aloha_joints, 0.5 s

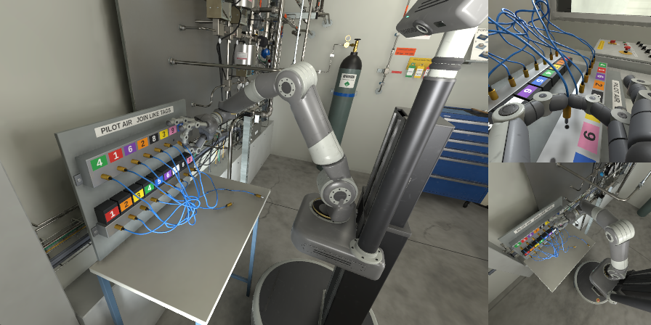R joints -17 26 -38 100 -59 -117 90, 618 137 1027, 14 93 -33, -3 34 94, 0, tips 0 -14 159, 30 95 176, 0 7 161, -30 94 177. Torso joints 561. Camera 97 750 1353, 36 -82 -45, -90 -43 6
[-0.289, 0.446, -0.656, 1.754, -1.030, -2.047, 1.577, 0.00, 0.000, -0.014, 0.159, 0.030, 0.095, 0.176, 0.000, 0.007, 0.161, -0.030, 0.094, 0.177, 0.561]

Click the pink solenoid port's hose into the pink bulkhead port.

[-0.270, 0.476, -0.634, 1.701, -1.015, -2.047, 1.601, 0.00, 0.000, -0.009, 0.156, 0.030, 0.094, 0.176, 0.000, -0.001, 0.156, -0.030, 0.094, 0.177, 0.561]
